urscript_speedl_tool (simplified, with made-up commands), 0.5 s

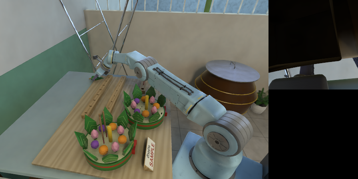R -253 521 944, -64 75 17, -25 0 -97, 52. Base. Camera 547, 0 56 83, 100 -1 0

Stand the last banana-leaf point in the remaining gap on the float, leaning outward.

speedl(in_tool([0.001, 0.001, 0.000, -0.01, -0.01, 0.00]), a=5)
rq_move(115)
set_base([0.000, 0.000, 0.000])
